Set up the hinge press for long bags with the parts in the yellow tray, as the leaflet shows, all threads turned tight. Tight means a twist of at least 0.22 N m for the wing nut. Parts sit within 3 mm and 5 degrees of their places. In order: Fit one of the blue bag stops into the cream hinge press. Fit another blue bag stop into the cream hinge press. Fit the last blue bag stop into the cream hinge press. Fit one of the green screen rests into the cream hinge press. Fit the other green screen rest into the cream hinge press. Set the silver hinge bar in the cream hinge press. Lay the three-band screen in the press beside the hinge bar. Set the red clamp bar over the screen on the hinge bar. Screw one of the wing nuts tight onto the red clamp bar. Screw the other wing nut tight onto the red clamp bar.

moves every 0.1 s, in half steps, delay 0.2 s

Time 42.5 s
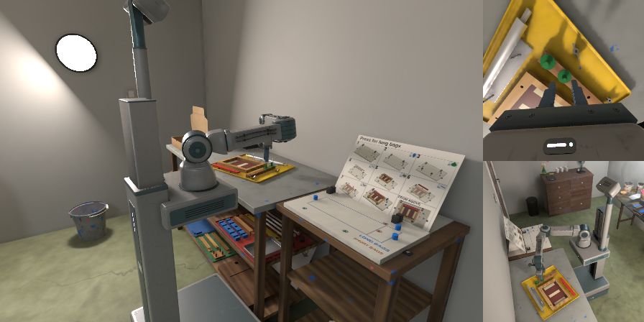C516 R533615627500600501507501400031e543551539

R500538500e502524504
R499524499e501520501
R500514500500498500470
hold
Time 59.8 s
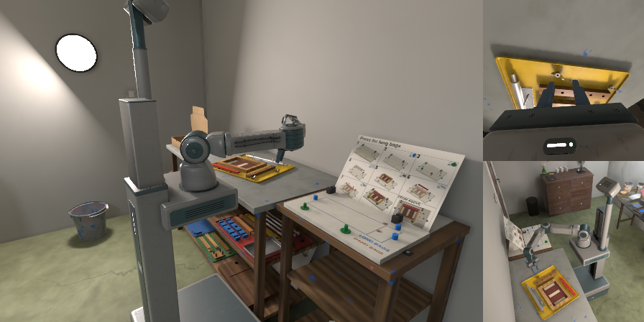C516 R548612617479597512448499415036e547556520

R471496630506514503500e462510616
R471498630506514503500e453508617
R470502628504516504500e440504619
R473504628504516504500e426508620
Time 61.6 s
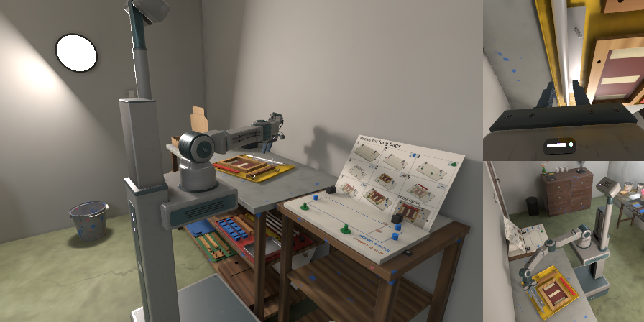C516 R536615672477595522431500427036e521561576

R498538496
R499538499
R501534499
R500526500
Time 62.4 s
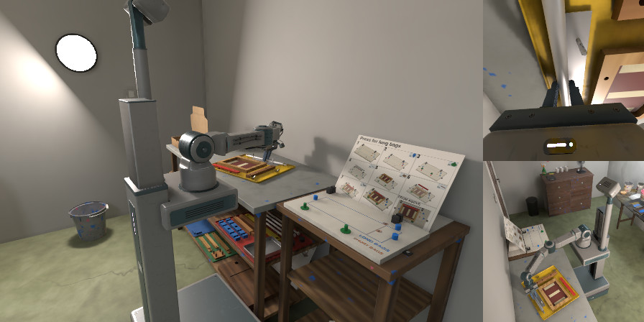C516 R536628671477595522431500428021e523567574

R500496500
R500478500
R501452496
R508422480e522466477
R520408458e537460455
R539424427500504500500e559466420
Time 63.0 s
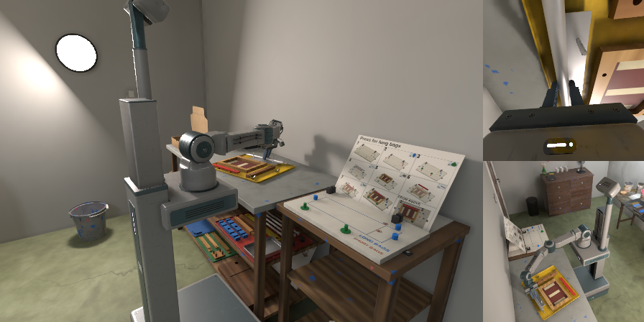C516 R536624671477595522431500428021e523564574

R551456399500506500500
R557482384501506501500
R557494381500506503500e559498382
R557498381499506501500e546504381
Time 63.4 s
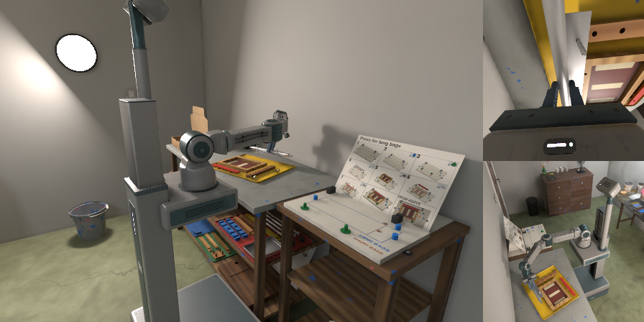C516 R543609657478595522429500429021e535557559

R559500382499506501500e536502389
R560500381500506500500e529504390
R559496382500506500500e521500393
R557498381500506500500e514500395
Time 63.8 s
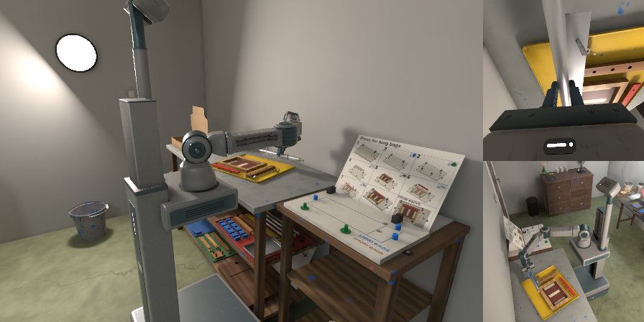C516 R555609633479595524426500433021e545557534

R559498382499506501500e507502402
R559498382e501506405
R557498384500506500500e497506410
R557498384500506500500e492500413
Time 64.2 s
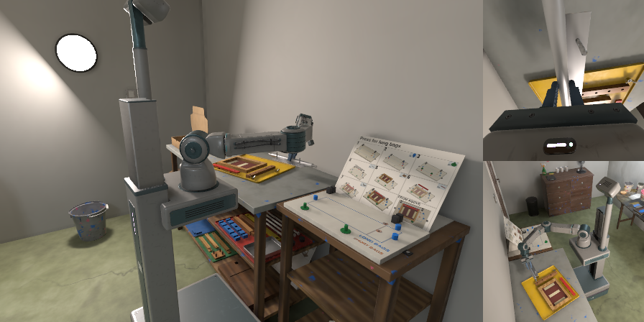C516 R567609608480595524423500436021e548558511

R557498384500506500500e488500417
R559496382499506501500e485502423
R559498382499506501500e484504430
R559498385500506500500e484502438
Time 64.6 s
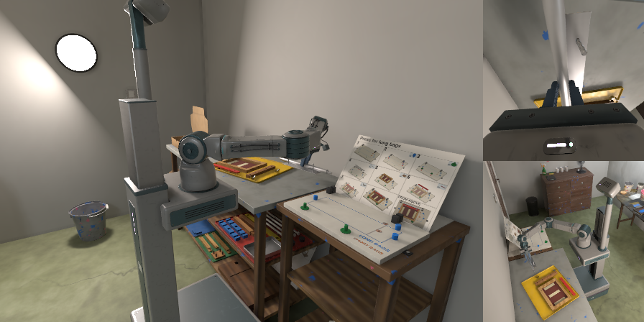C516 R579609584481595525421500439021e546559493

R557498387500506500500e483500445
R557496384500506500500e484496452
R559496382500506500500e485496458
R557496384500506500500e486496465
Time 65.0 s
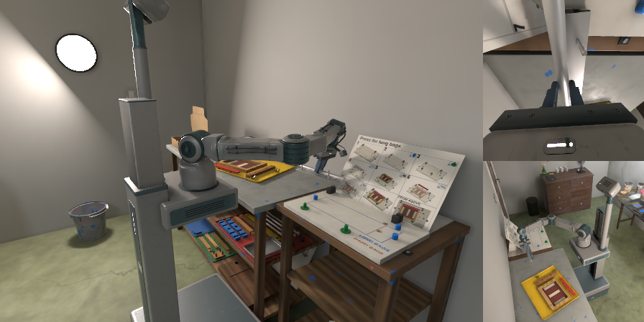C516 R592609559481595526418500442021e543559479

R557498384500506500500e488498472
R559498385500506500500e490500482
R559498385499508499500e498500493
R557504387497508500500e499502504
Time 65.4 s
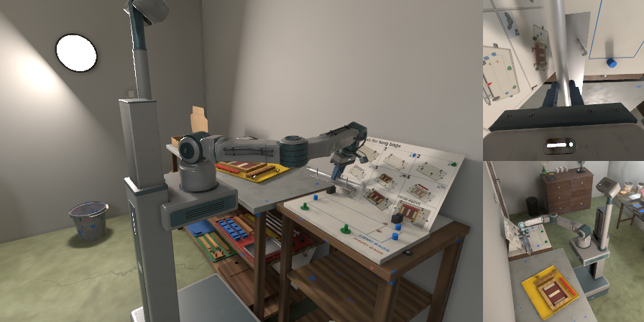C516 R604609534482595527416500445022e540559471

R553510394500506500500
R540524422500504500500
R524526454
R509520484
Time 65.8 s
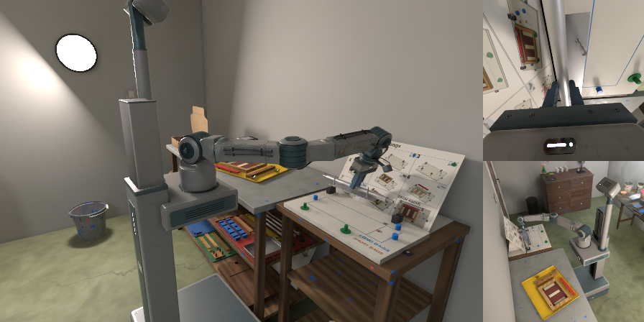C516 R615611510483594528414500449022e540560472

hold
R500498500
hold
hold
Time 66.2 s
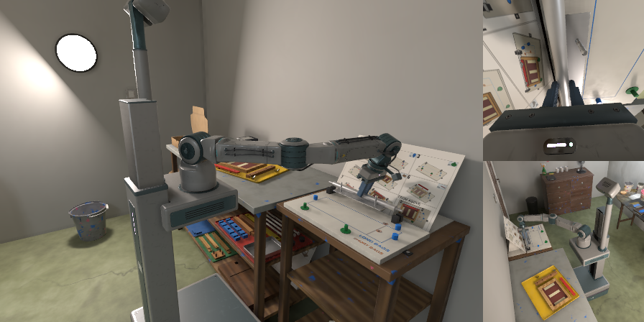C516 R619615504484595528413500450022e541561474

R500498497496500502500
R498500493492500500500
R500504494492500500500
R500508497496500499500
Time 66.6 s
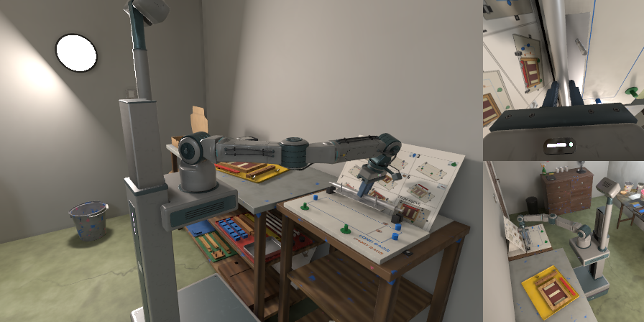C516 R619615504483595526413498450021e541561475

R497510503
R496512504499500499500
R497512503500500500500
R499514501501500501500
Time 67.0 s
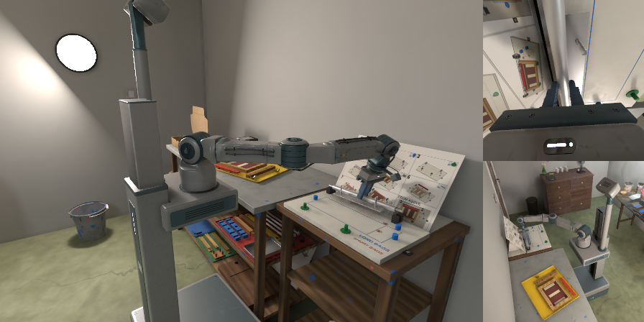C516 R618617504484596523413498450021e541561474

R500518500504500504500
R500522497506500503500
R500520500506500503500
R500514500
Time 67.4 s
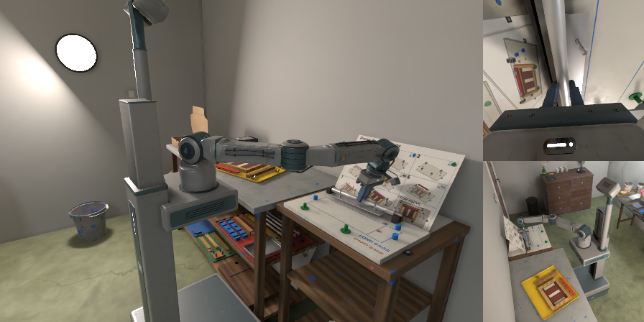C516 R618621504483595524413497450021e541563475

R500504500501500501500
R500502500
hold
hold
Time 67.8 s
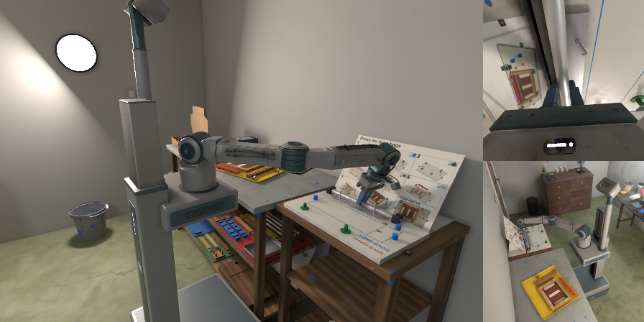C516 R618624504482595526413497450022e542565476

R500504500501500499510
R500504500501500499509
hold
hold
R500486500
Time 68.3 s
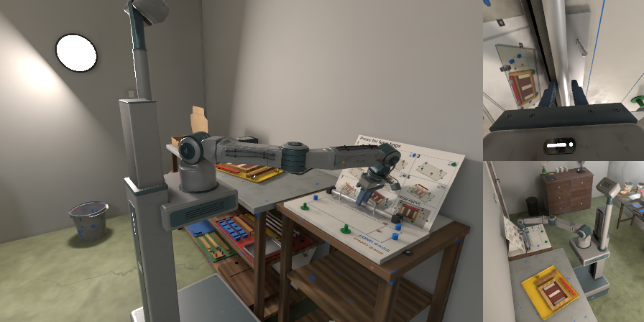C516 R618624504482595527413497450031e542565476

R500466500
R485448516e492480479
R459444541497498500500
R433456566494496497503
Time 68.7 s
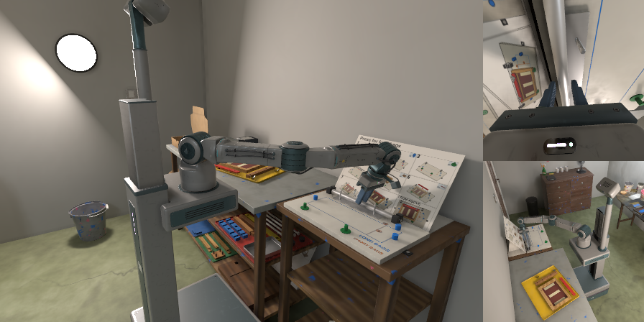C516 R618621504482595527413498450030e542564476

R415478582494494497500e471484443
R406494588496494496500e473490453
R406500590497494497500e484492471
R405500592497494497500e490492482
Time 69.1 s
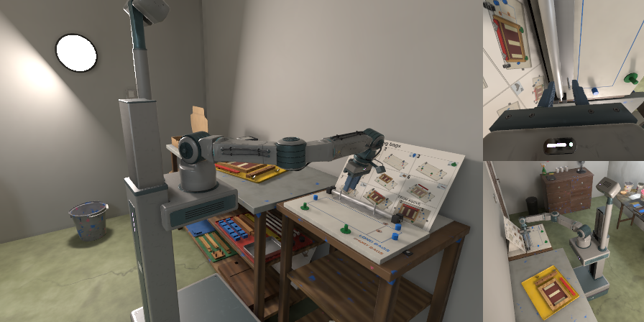C516 R606612516483596523415497448033e537559465

R405500595496494496500e499488499
R405504592494494497500e505490510
R405502592496494499500e511488521
R408498595497494497500e515488528
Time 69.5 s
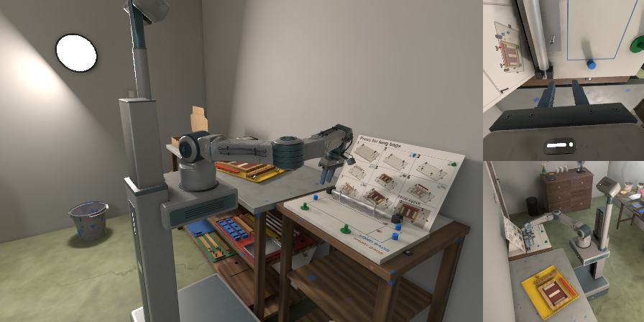C516 R587612535485597519417499445033e534557461

R407502593496494496500e518486536
R408500592496494496500e521486545
R408500592497494497500e524486556
R408500592497494497500e526486566
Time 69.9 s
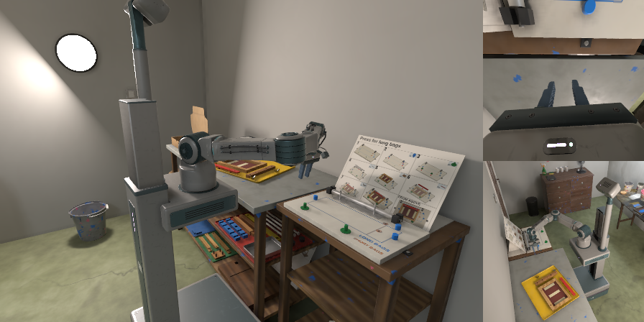C516 R568612554487598515419498441033e537554466

R408500592496494496500e526482577
R408500592496494496500e525482587
R409500590496494496500e523484596
R409502590496494496500e519486603
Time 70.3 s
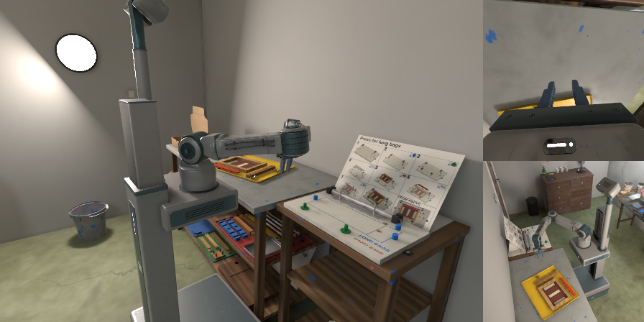C516 R548612574489599511422499438033e542550480

R408500592497494497500e512484610
R408500592497494497500e505484617
R408500592496496496500e498486622
R408500592497494494500e491490623
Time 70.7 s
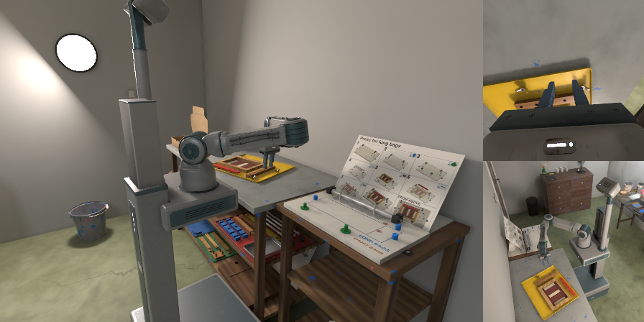C516 R529613593492599507425499434033e546547502

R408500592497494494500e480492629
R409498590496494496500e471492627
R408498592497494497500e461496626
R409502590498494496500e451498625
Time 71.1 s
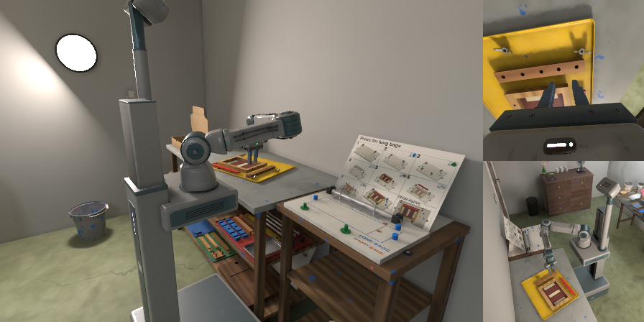C516 R510613612495600504427499432033e544544528

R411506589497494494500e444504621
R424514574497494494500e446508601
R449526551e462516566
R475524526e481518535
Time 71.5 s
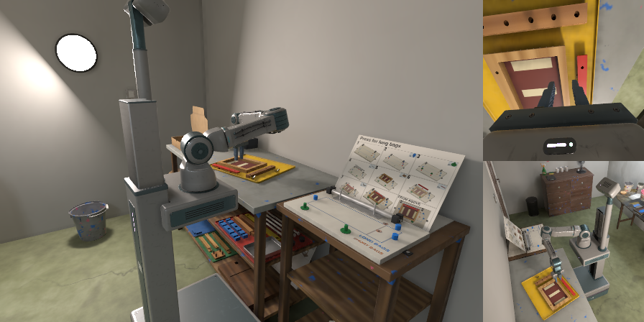C516 R491613631499600501430499428033e534544555

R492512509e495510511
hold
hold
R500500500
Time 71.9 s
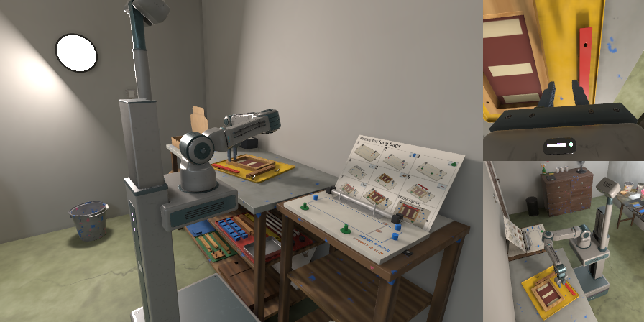C516 R483617639500600500431500427033e529547564

R509500503
R521500506
R537500510
R551500513
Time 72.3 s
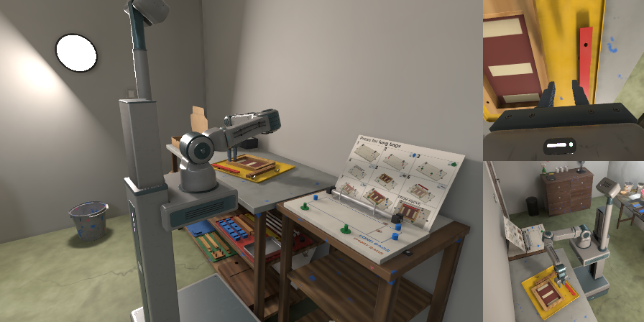C516 R484617639500600500431500427033e529547564

R554498515e508510491
R544498511
R526500508
R511500502500500500500
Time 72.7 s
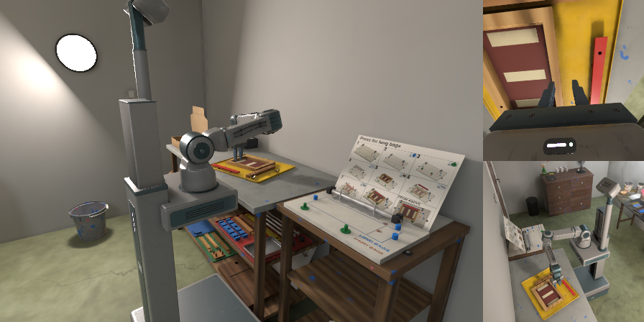C516 R493617641500600500431500427033e531547562

hold
hold
R501524501
R501546501
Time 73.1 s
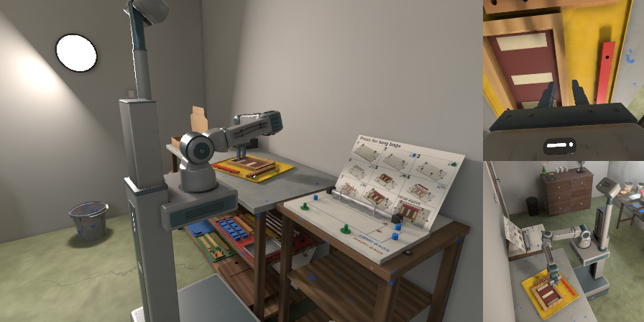C516 R497617642499600500431500427033e531548562

R500552503499500501500e500532508
R500540500e502526504
R500526500e500514503
R500514500501500499467e501506499
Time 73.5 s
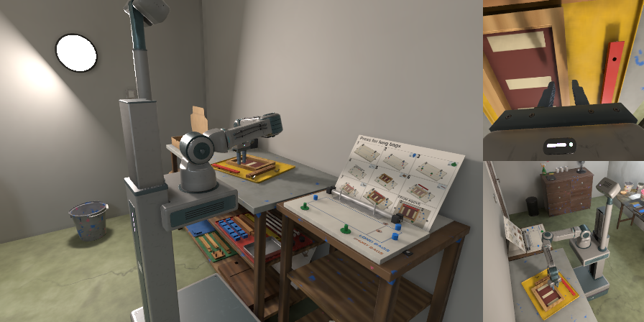C516 R497625643499600500431499427033e531552563

Re501504499
hold
hold
R500496500
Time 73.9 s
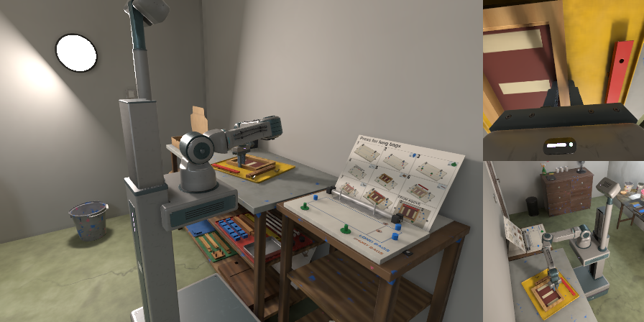C516 R497629643499600500431499427019e531554563

R500476500
R501450496
R509422481e508458477
R520412458e518452454
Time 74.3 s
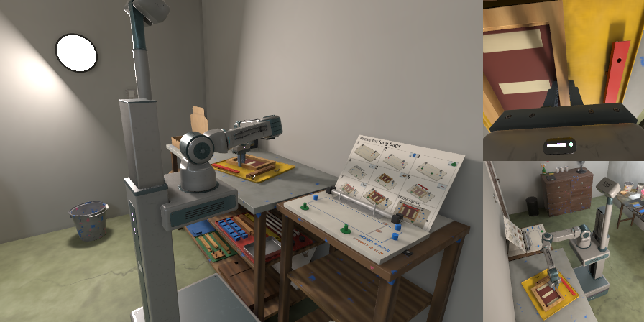C516 R497626643499600499431499427020e531553563

R537430425500504500500e535456423
R552460395500506500500e545466394
R560484381500506500500e547480377
R561496377500506500500e540488373
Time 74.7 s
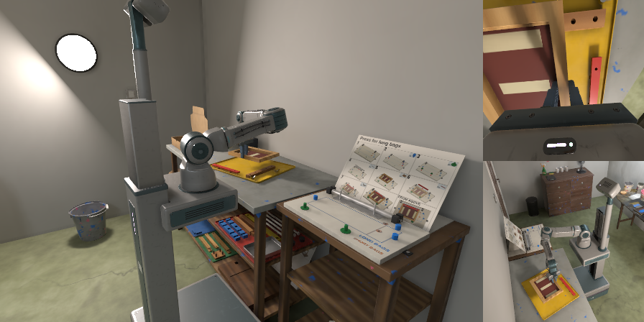C516 R502611632499600500430499429020e535544553

R559500377499508499500e530490372
R560500375499508499500e521492366
R560500375500506500500e511494360
R561500376500506500500e501496358
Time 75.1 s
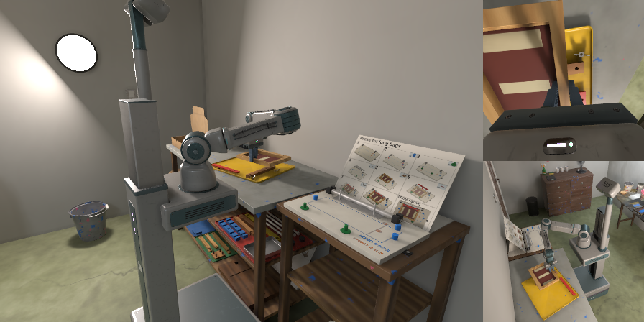C516 R515609606499600500427499432020e544541527

R560500378499506499500e490498364
R560500378499506499500e480498366
R560500378500506500500e469498364
R560500378500508500500e461504370
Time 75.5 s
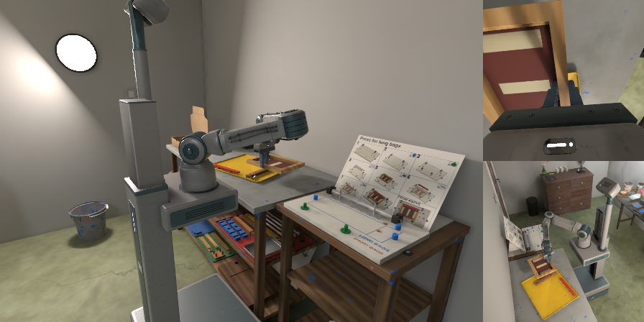C516 R527609580499600500424499435020e544540498

R559500379499508499500e454508377
R559498379499506499500e446506383
R559498379500506497500e439506390
R562498379501506499500e435508400
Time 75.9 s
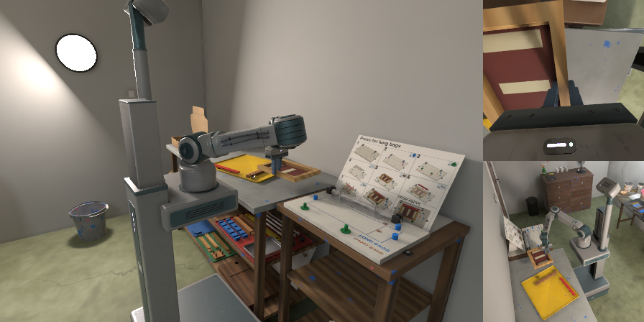C516 R540609555499600500421499439020e536541470

R562498379500506500500e435510411
R560500378499508499500e435510423
R559500379499508499500e437510433
R559498379499506499500e442512442
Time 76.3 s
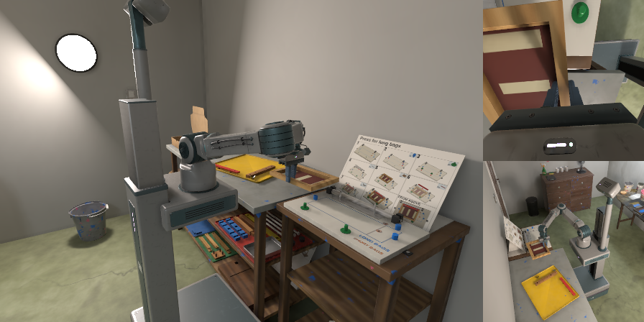C516 R553609529499600500418499442020e523543449

R560498381501506499500e446510452
R560498381501508499500e452508460
R560498381500508497500e459512467
R557498387499506499500e468508475
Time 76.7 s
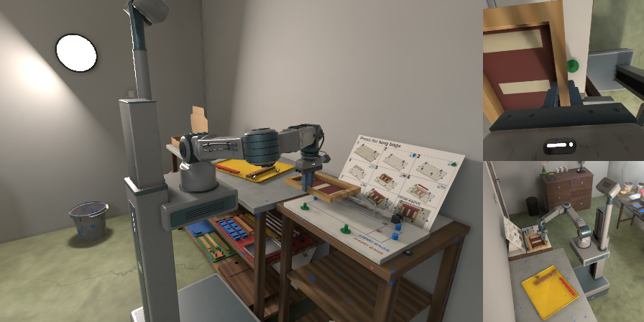C516 R565610503499600501416499446020e511545436

R545500408499504499500e481510485
R532502437
R516502468500502497500
R505500491
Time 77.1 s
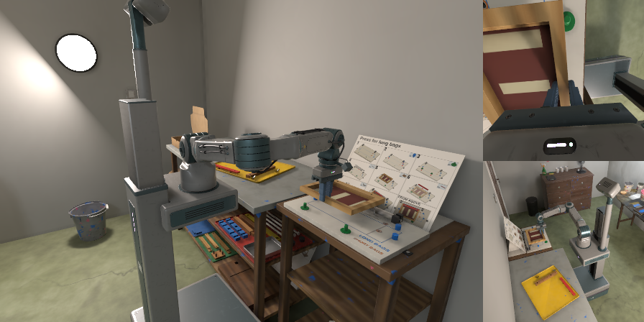C516 R575610482499600500414499450020e504548431

hold
hold
hold
hold
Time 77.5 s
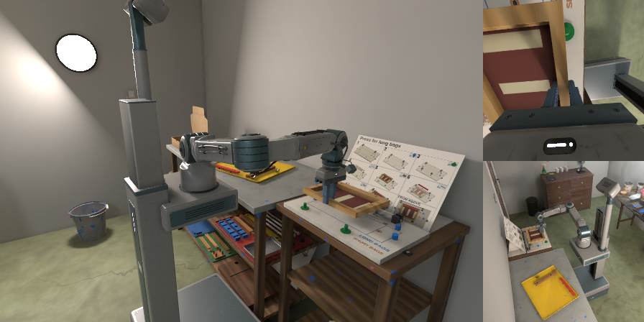C516 R577610479500600500413500450020e503548431

R500498503
hold
R500498503
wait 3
R500508500501500499500
R503516500
R503520500
